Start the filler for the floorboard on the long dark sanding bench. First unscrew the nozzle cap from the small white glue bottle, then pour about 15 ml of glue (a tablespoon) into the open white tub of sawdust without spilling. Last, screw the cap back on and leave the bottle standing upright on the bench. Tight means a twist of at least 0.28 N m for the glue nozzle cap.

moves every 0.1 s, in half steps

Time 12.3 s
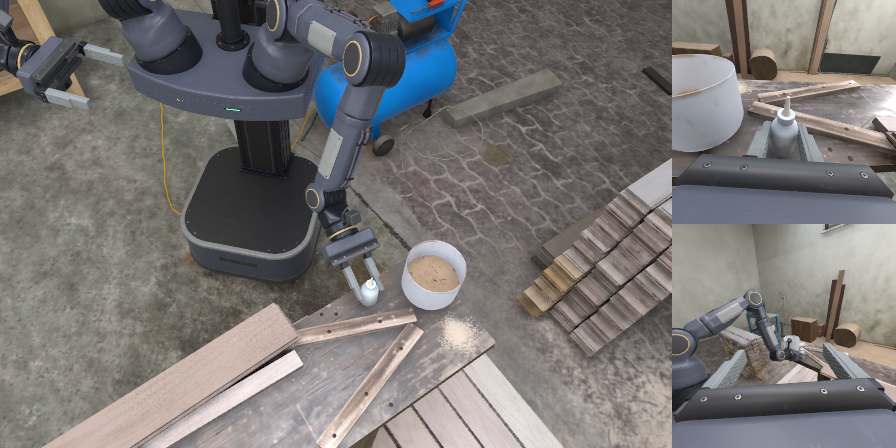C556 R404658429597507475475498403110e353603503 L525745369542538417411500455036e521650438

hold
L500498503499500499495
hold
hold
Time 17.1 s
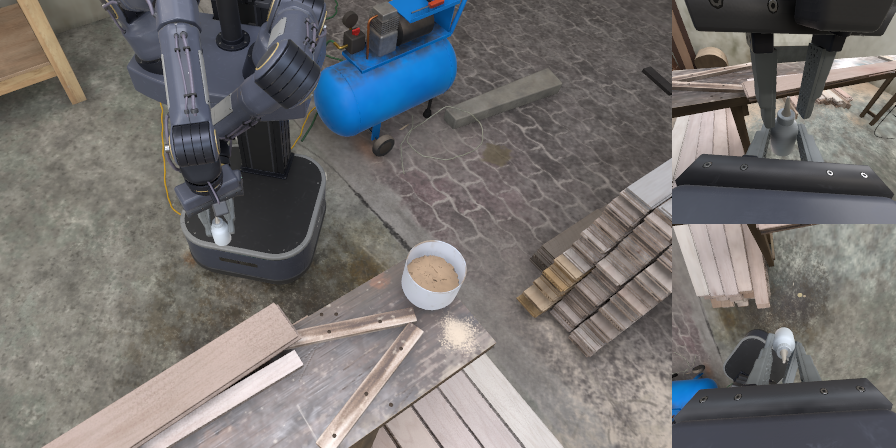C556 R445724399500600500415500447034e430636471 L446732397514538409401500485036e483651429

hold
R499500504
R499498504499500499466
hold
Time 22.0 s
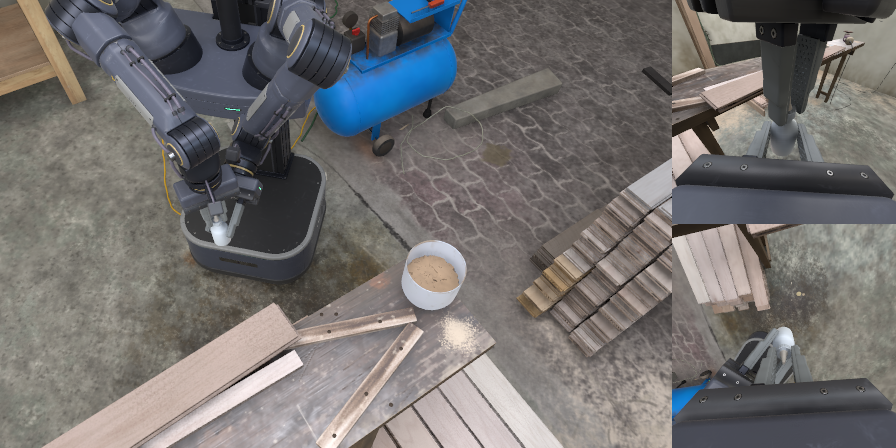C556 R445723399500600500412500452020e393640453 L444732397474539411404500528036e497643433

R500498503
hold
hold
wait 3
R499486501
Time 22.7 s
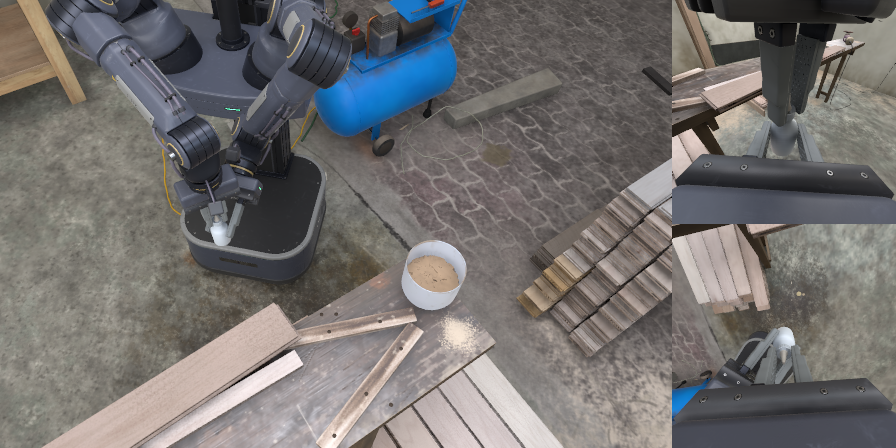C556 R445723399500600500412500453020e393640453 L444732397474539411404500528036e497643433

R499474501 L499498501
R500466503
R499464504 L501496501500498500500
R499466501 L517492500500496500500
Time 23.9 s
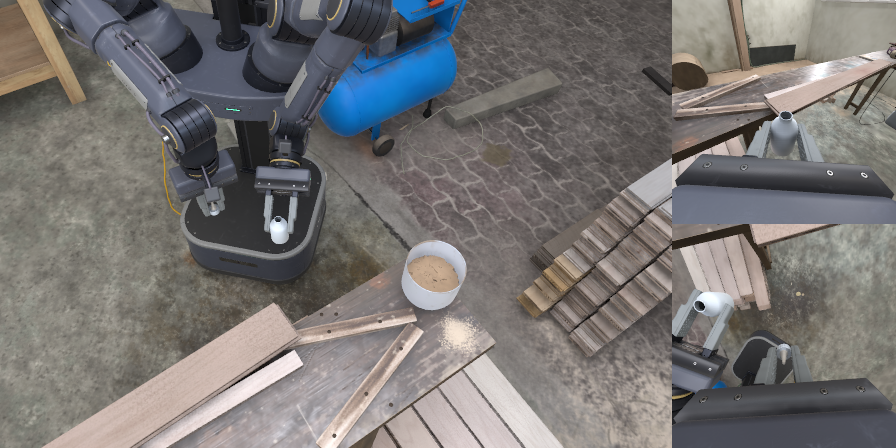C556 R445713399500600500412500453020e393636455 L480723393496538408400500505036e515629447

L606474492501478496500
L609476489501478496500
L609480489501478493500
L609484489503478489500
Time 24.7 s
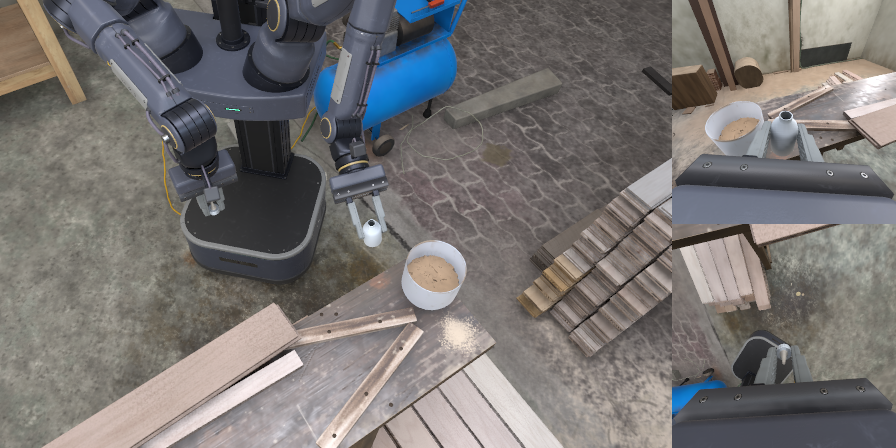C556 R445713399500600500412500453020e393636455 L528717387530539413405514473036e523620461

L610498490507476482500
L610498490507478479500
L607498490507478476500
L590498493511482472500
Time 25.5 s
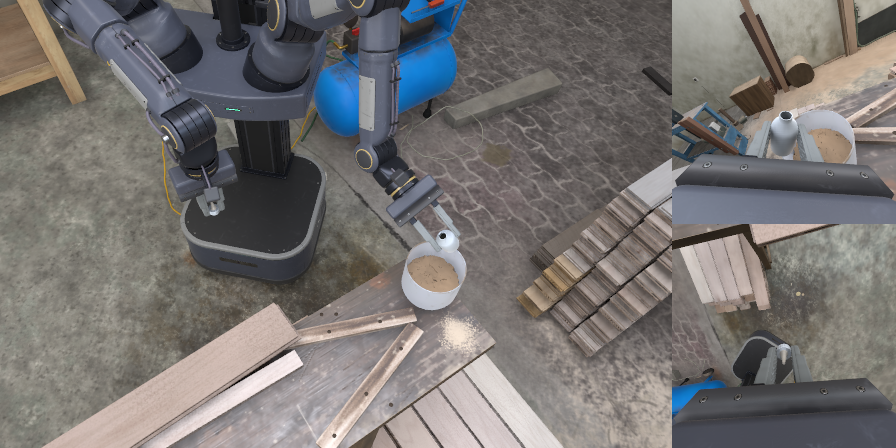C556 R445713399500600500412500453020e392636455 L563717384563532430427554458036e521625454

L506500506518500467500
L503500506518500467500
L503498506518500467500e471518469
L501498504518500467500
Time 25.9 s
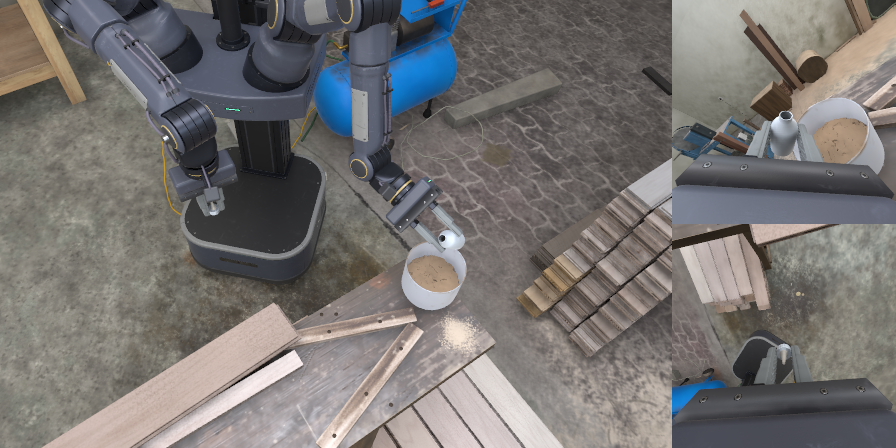C556 R445713399500600500412500453020e393636455 L564718385571525434443575468036e516628448

L501498504517500469500
L503500506517500469500
L501498504517500469500
L500498503515500470500
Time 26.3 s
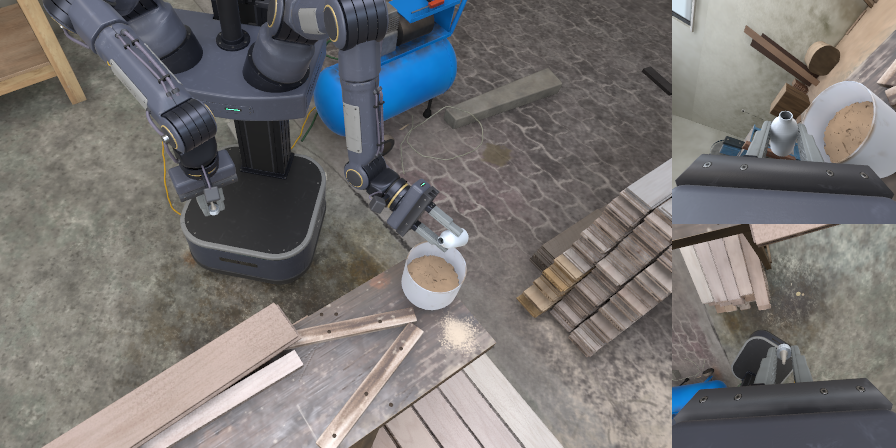C556 R445713399500600500412500453020e393636455 L565718385576517437462590479036e511633443

L500498503512500476500
L501498504508500483500
L500496503506500489500
hold
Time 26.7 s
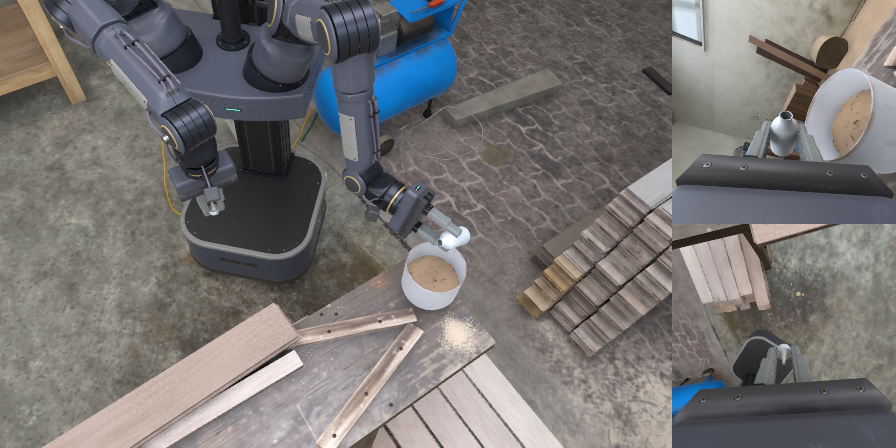C556 R445713399500600500412500453020e393636455 L565718386577510438476596486036e509636440

L499498501501500499500
hold
hold
hold
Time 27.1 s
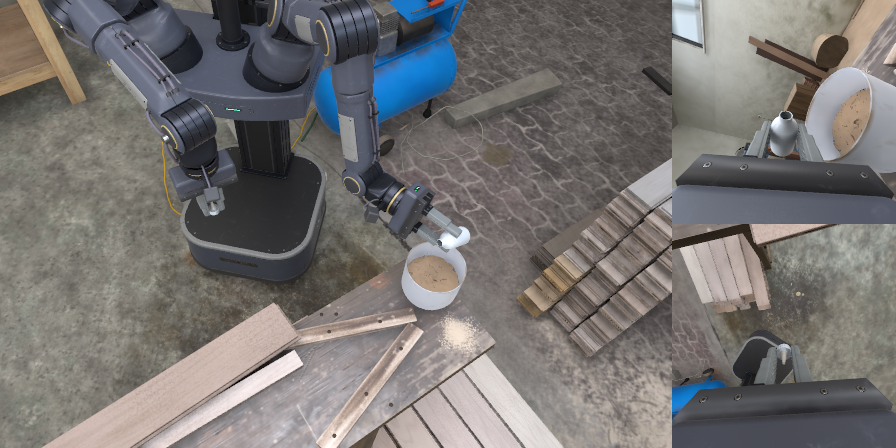C556 R445713399500600500412500453020e393636455 L565718385577510438476596486036e509636440

hold
hold
hold
hold
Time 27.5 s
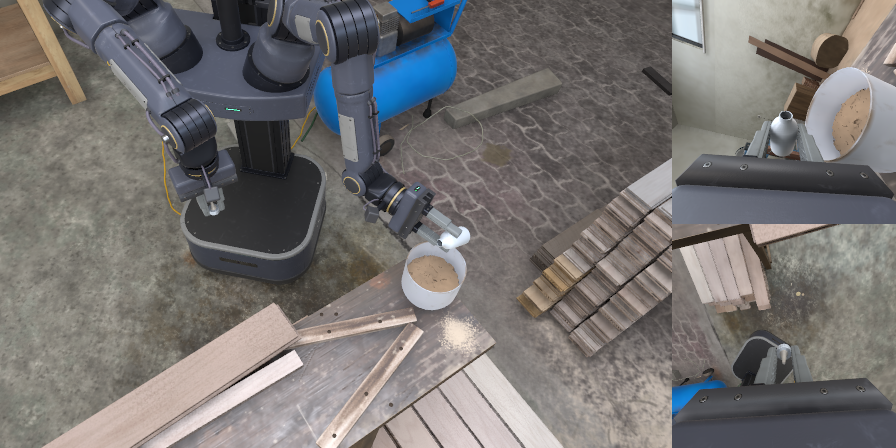C556 R445713399500600500412500453020e393636455 L565718385577510438476596486036e509636440

L497496503501500499500
L499496504504500493500
L500494503507500484500
L499494501508500483500
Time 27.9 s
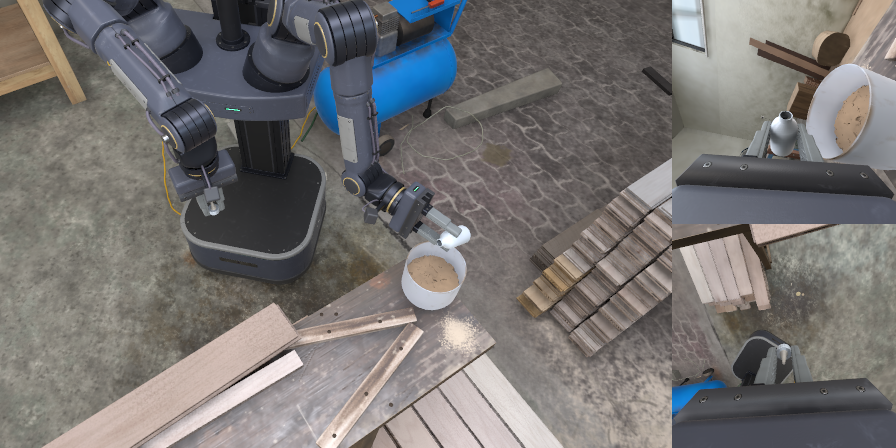C556 R445713399500600500412500453020e393636455 L566718386578508438482598489036e508637439

L497494500508500483500
L499494501510500482500
L499494501510500482500
L497496503508500486500
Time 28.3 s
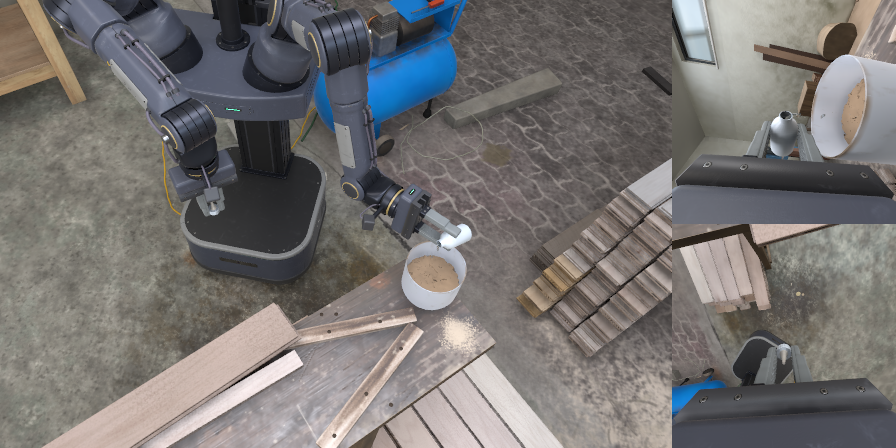C556 R445713399500600500412500453020e393636455 L565717385579502438495600497036e505640436

L497494503507498487500
L497494503506500489500
L496494501506500489500
L499494501506500489500
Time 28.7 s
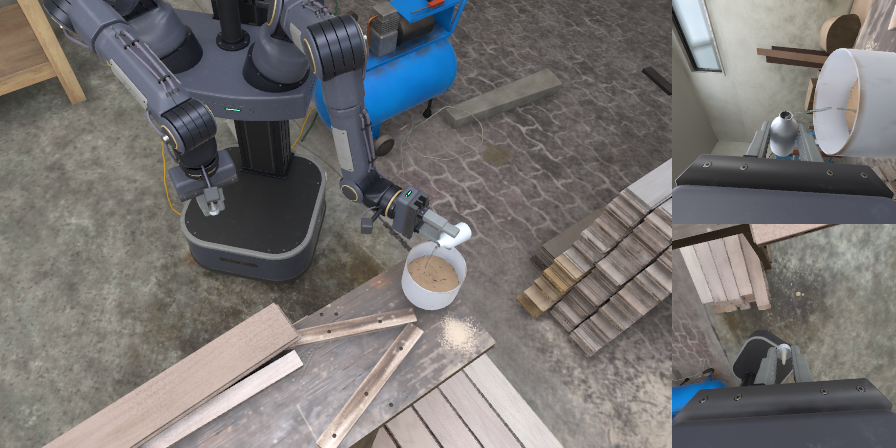C556 R445713399500600500412500453020e393636455 L565716385579498439504600502036e503642435

L499494501504500490500
L499494501504500493500
L497496503503500494500
L497496503501500496500
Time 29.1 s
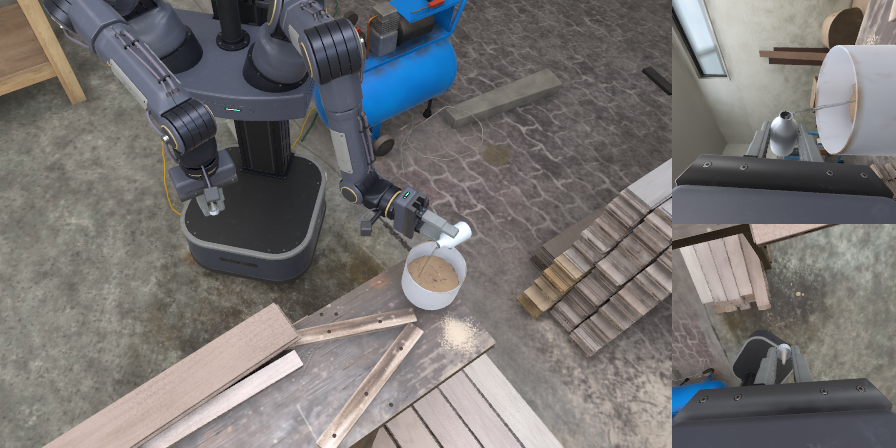C556 R445713399500600500412500453020e393636455 L565716385579495438510599505036e502643434

hold
L499496501501500499500
hold
hold
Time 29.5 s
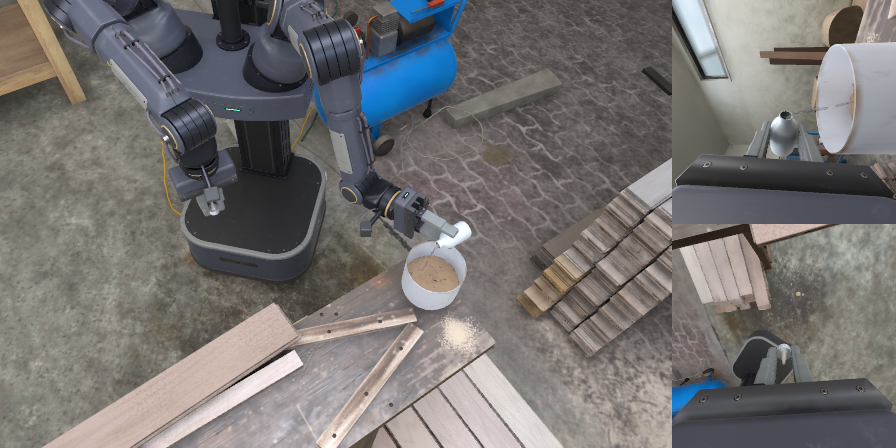C556 R445713399500600500412500453020e393636455 L565715385579495438511599506036e502643434

hold
hold
L500500503497500506500
L500502503493500510500
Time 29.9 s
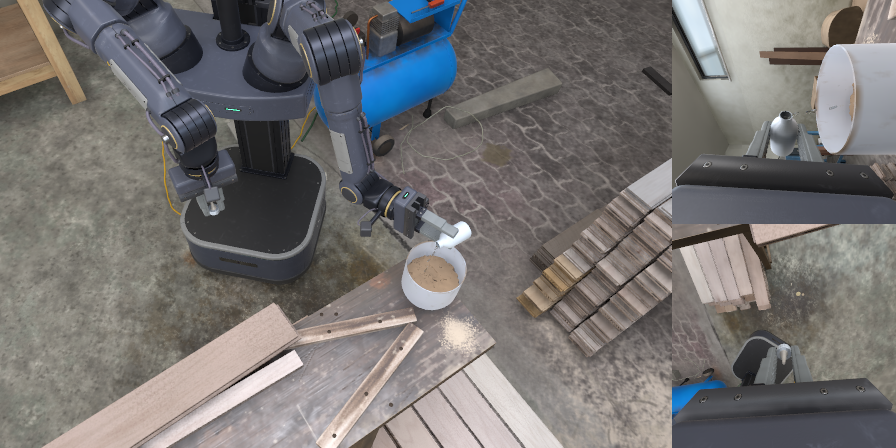C556 R445713399500600500412500453020e393636455 L565716385579496438509599505036e502642434

L500502503489500517500
L500502503487500521500
L500502503485500527500
L499504504485500530500
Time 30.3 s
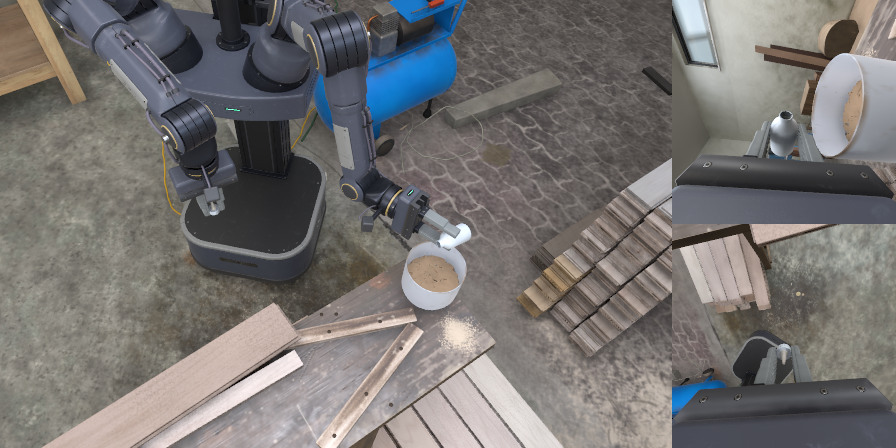C556 R445713399500600500412500453020e393636455 L565717385579503439494600496036e505639437

L499502504483500531500
L499502501481500531500
L497500500481500531500e516480518
L497498500482500533500
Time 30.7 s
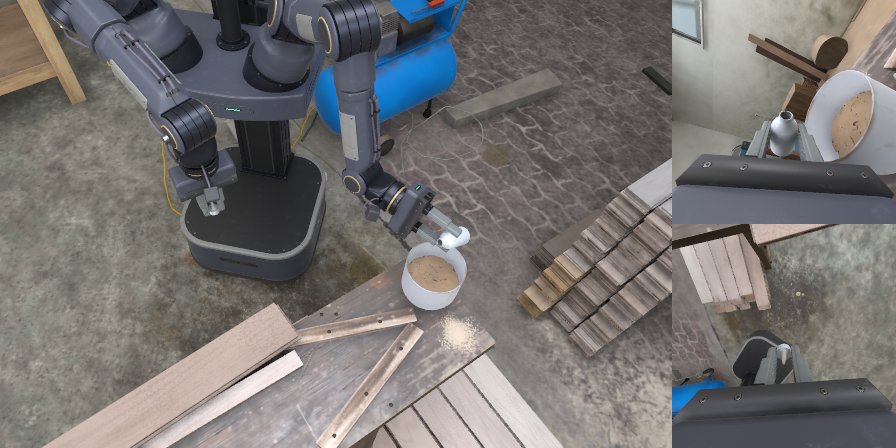C556 R445713399500600500412500453020e393636455 L565718385577513438471594483036e510635441

L494496500482500533500
L496496501483500531500
L496496501481500531500
L494496500481502531500
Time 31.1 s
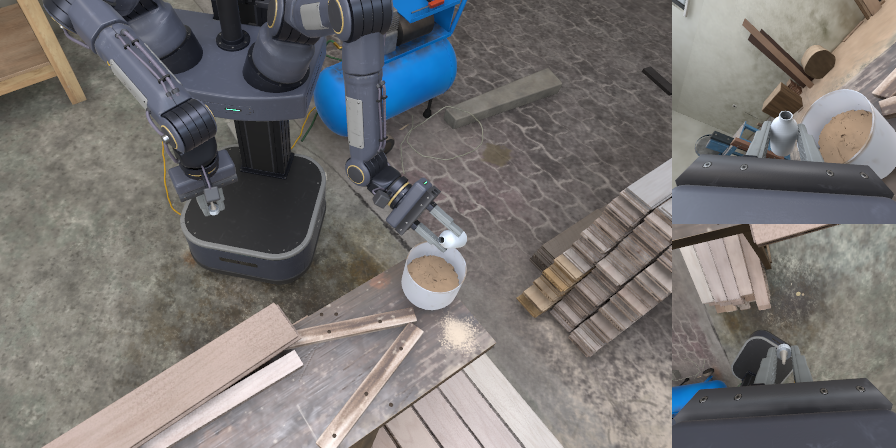C556 R445713399500600500412500453020e393636455 L564718385573522435449581470036e514630446

L494496500483502531500
L494496500482500533500
L493496499482500533500
L491496497482500530500
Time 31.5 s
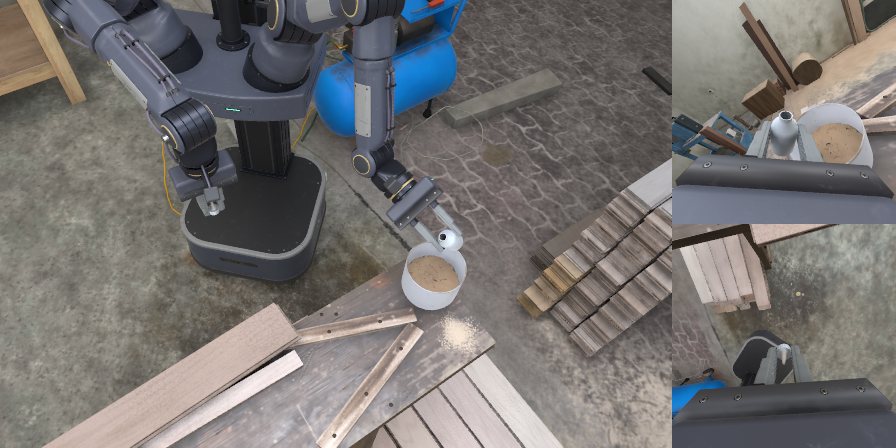C556 R445713399500600500412500453020e393636455 L563717384566530431431561461036e519626452

L484496499482502533500
L473496502482504533500
L451496505483508531500
L428496508488512530500
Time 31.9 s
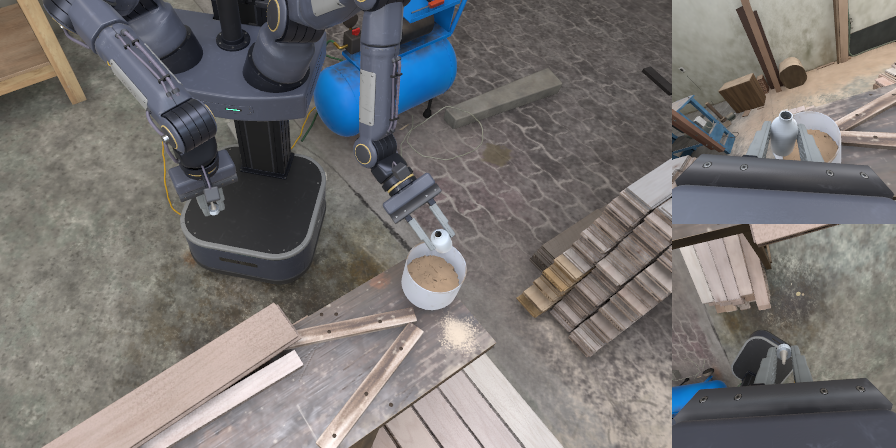C556 R445713399500600500412500453020e393636455 L559717384558535426420541456036e523623458

L405496511490518527500
L393496512492522523500e494486511
L387496515492522520500
L384498515493522518500
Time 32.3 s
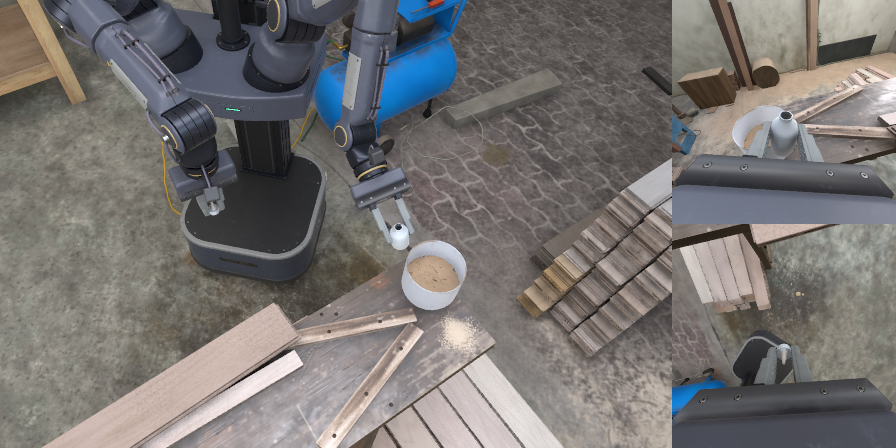C556 R445713399500600500412500453020e393636455 L535717387537539416407519468036e523620461

L390500515495522517500
L387502515496524516500
L387504515494524514500
L386508514496522513500
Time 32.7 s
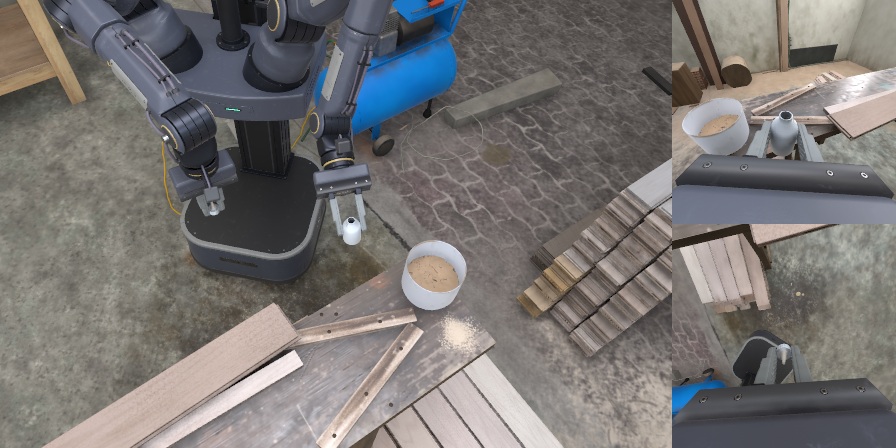C556 R445713399500600500412500453020e393636455 L511717390518539410402507484036e522621459

L388512514497522509500e480522461
L388516514497522506500e474528455
L391518514499520504500e471534452
L393522512500520503500e467538451
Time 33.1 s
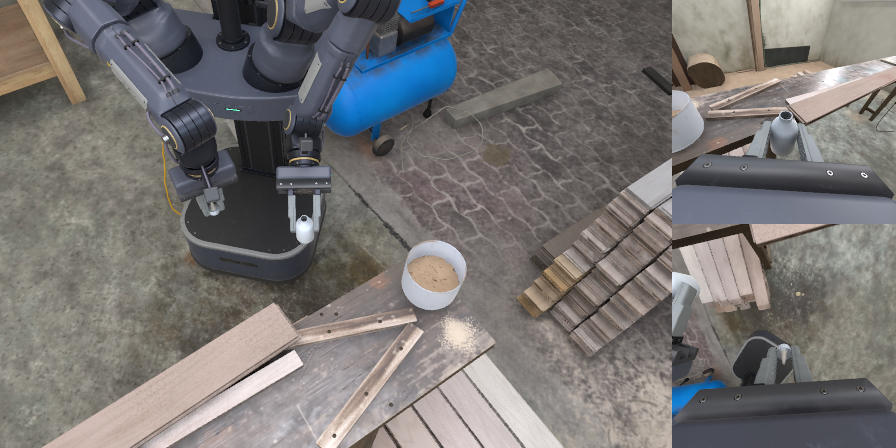C556 R445713399500600500412500453020e393636455 L488721392502539408400501499036e517626451

L390524512500522503500e461542448
L393526512499522501500e456544448
L394526514500520500500
R500502503 L394526514500520500500
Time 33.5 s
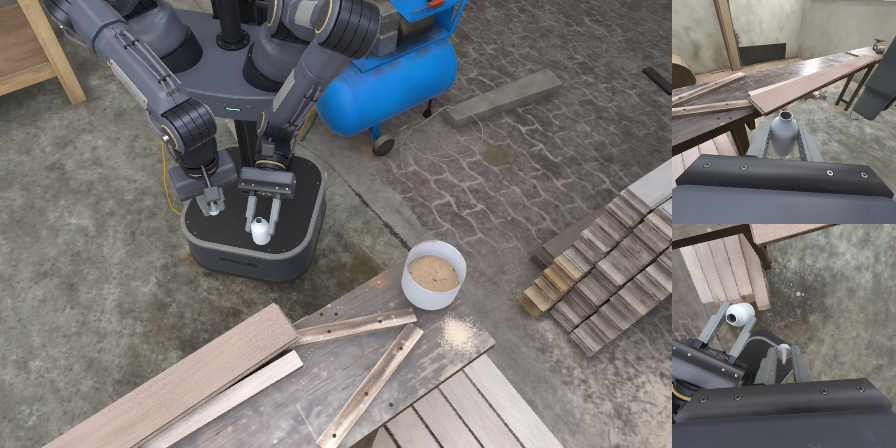C556 R445713399500600500412500453020e393636455 L464727395487538409401500515036e507635439

R500512503 L407522512500518500500
R499524501 L418520512500516500500
R497526503 L442514510500512500500
R497520503 L458510506500508500500
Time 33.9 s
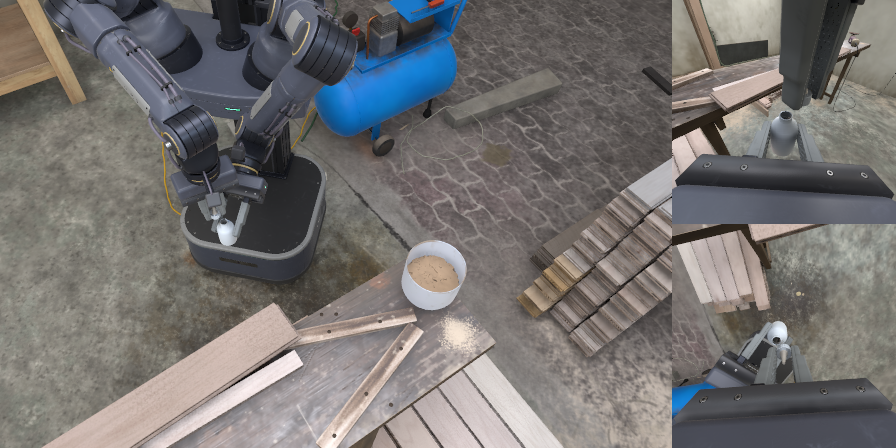C556 R445717399500600500412500453020e393638454 L447732397476539411403500526036e499643433

R499508501 L479504504e482506496
R499502501
hold
hold
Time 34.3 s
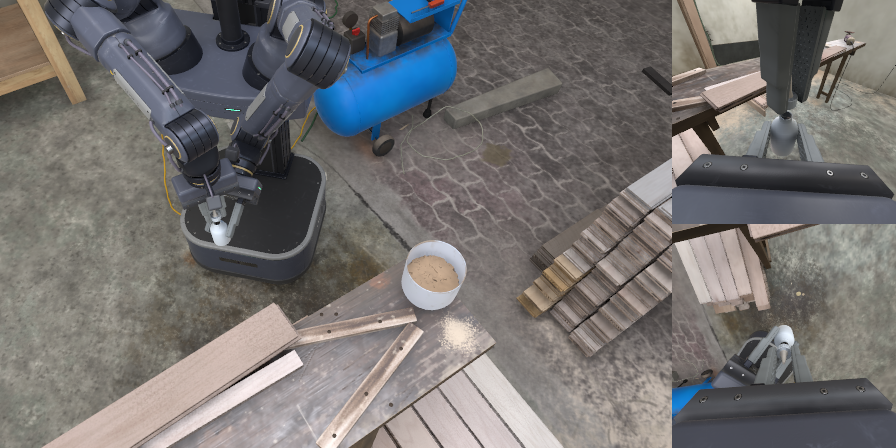C556 R445719399500600500412500453020e393639454 L444732397475539411404500527036e496643433

L499498501
hold
hold
hold
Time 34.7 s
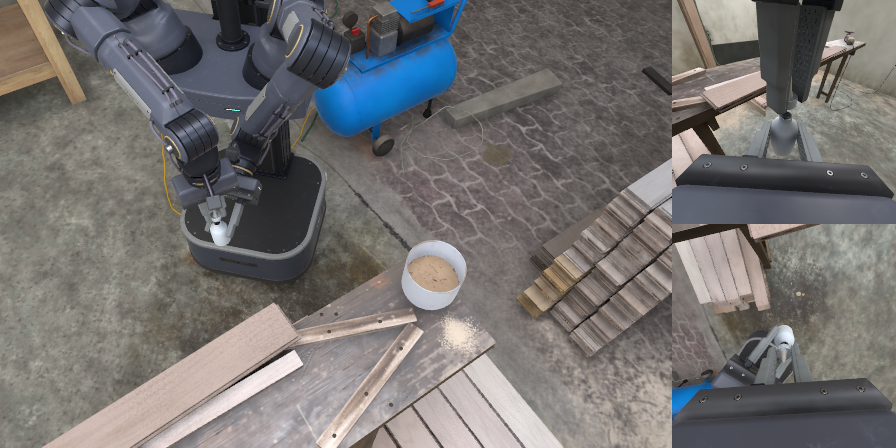C556 R445719399500600500412500453020e393639454 L444732397475539411404500527036e496643433

hold
hold
hold
hold
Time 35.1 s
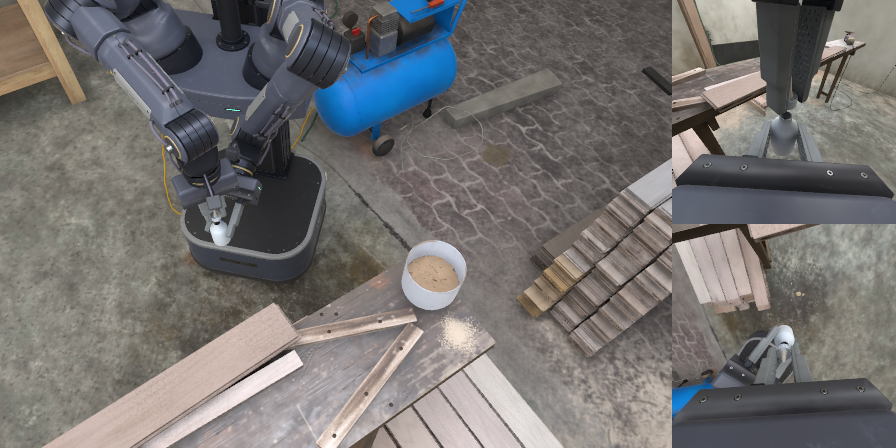C556 R445719399500600500412500453020e393639454 L444732397475539411404500527036e496643433

hold
hold
hold
hold
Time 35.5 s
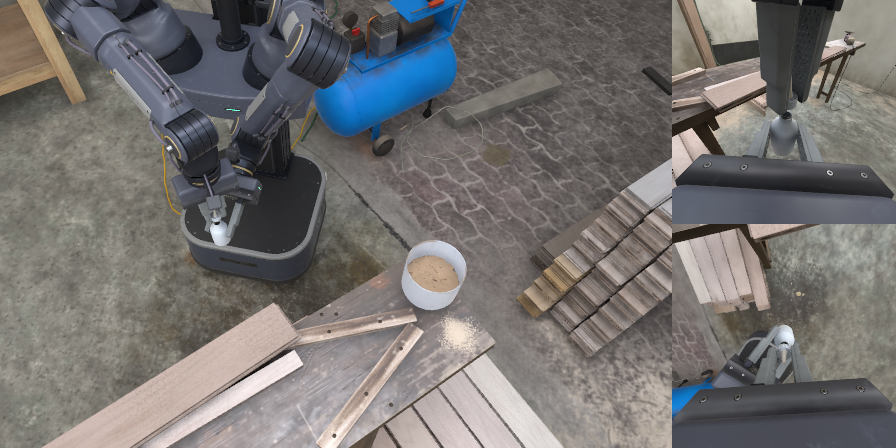C556 R445719399500600500412500453020e393639454 L444732397475539411404500527036e496643433

hold
hold
hold
hold
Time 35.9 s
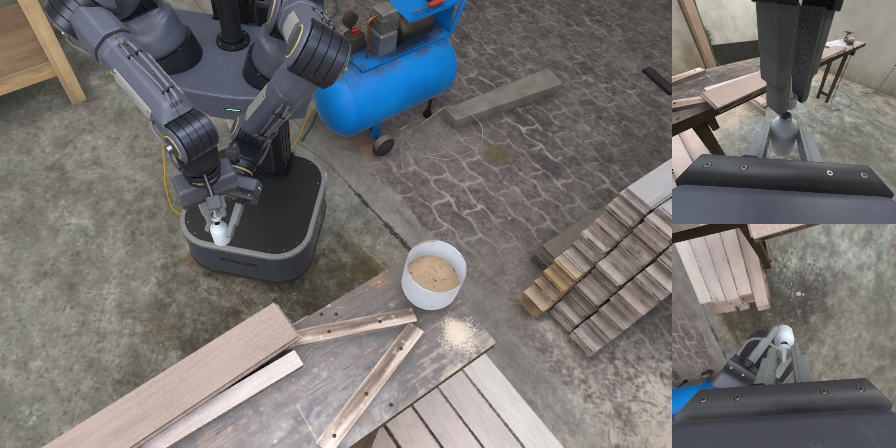C556 R445719399500600500412500453020e393639454 L444732397475539411404500527036e496643433

hold
hold
hold
hold
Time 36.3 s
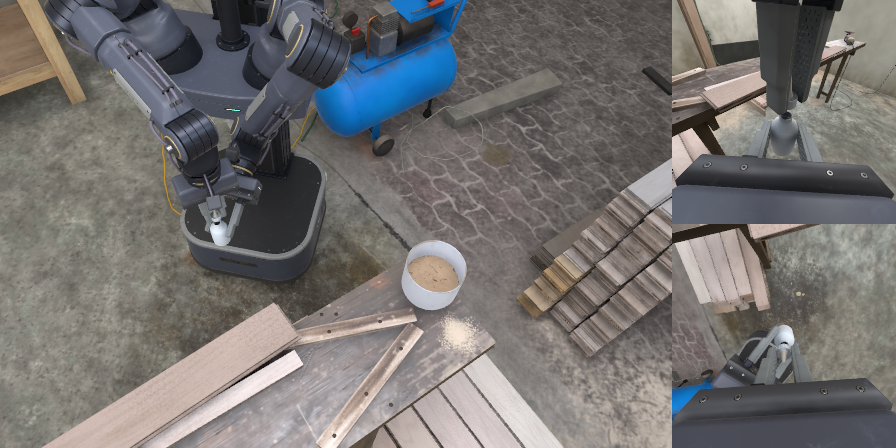C556 R445719399500600500412500453020e393639454 L444732397475539411404500527036e496643433

hold
hold
hold
hold
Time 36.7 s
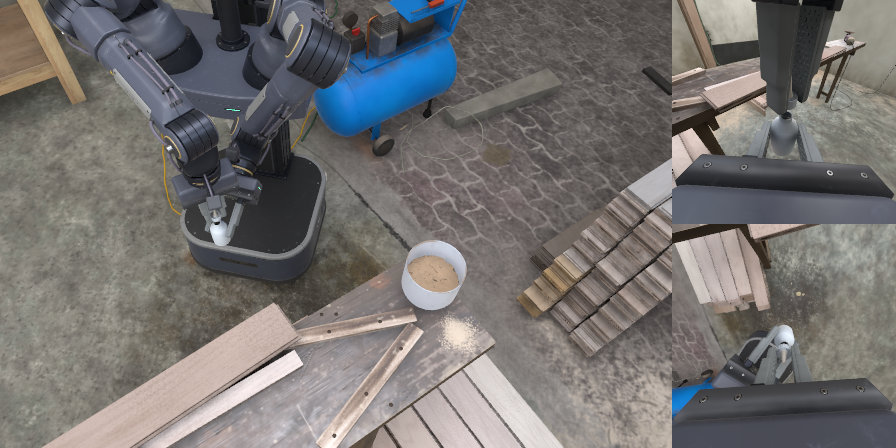C556 R445719399500600500412500453020e393639454 L444732397475539411404500527036e496643433

hold
hold
hold
hold
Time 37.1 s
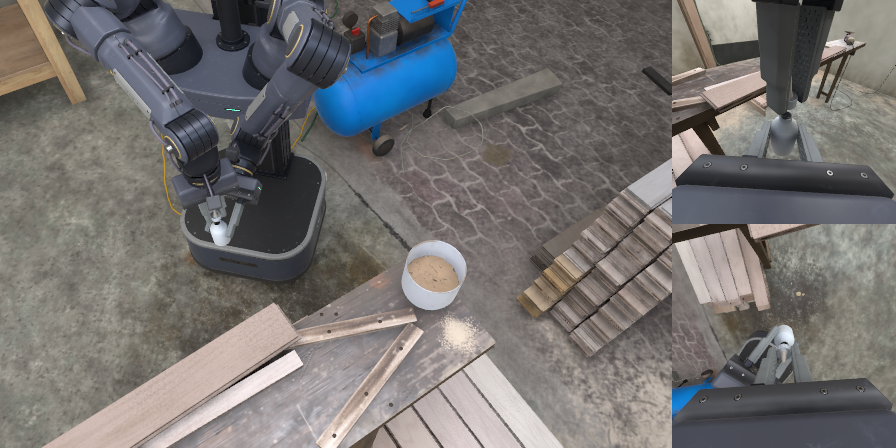C556 R445719399500600500412500453020e393639454 L444732397475539411404500527036e496643433

hold
hold
hold
hold
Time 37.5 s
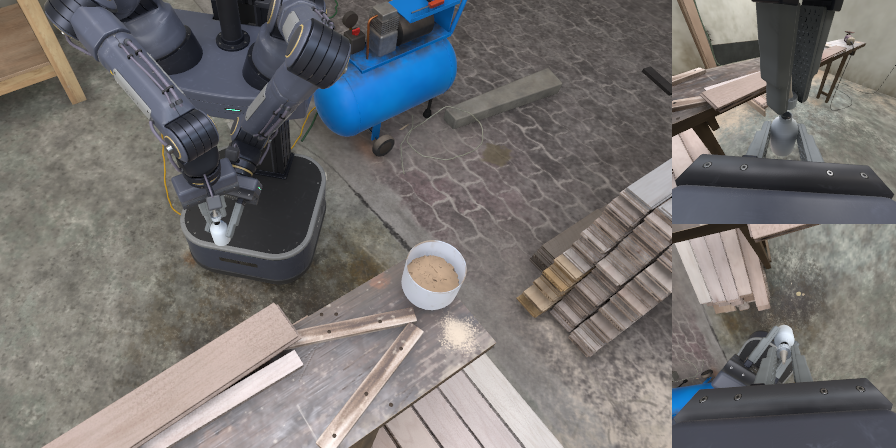C556 R445719399500600500412500453020e393639454 L444732397475539411404500527036e496643433

hold
hold
hold
hold
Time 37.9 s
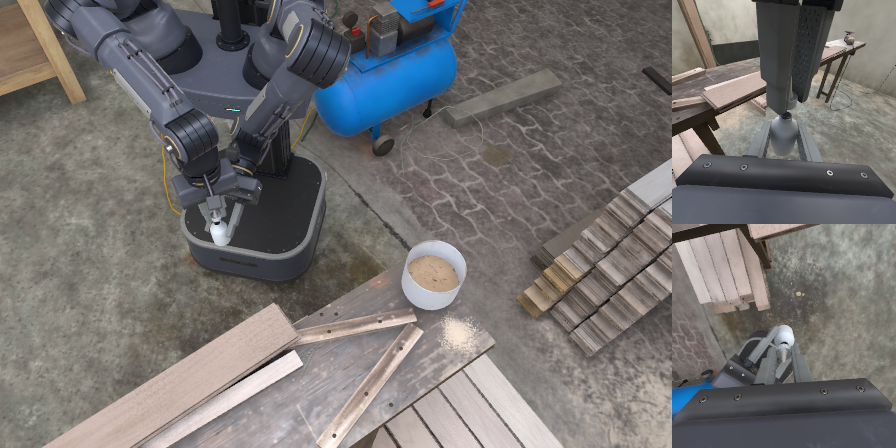C556 R445719399500600500412500453020e393639454 L444732397475539411404500527036e496643433

hold
hold
hold
hold
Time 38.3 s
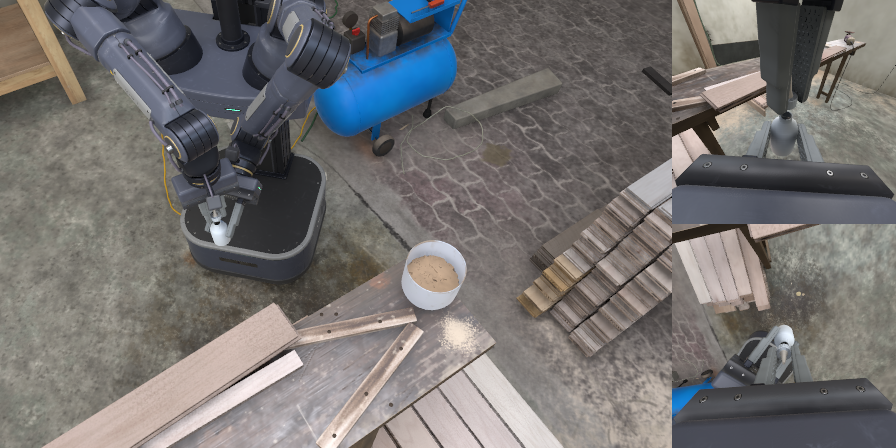C556 R445719399500600500412500453020e393639454 L444732397475539411404500527036e496643433

hold
hold
hold
hold
